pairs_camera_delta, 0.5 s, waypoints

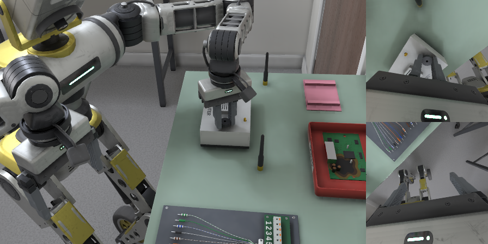R -186 106 678, 7 75 66, -56 58 -59, 110. L 101 -2 980, 7 75 66, -95 25 -18, 23. Base. Camera 725, -7 -75 -66

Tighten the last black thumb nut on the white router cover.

R: position x=+0 y=+0 z=+0 | L: position x=-1 y=+1 z=+0 rotation rx=-0.6 ry=-6.7 rz=-5.9 grip=+12 | base forward=+0 left=+0 turn_left=+0.0
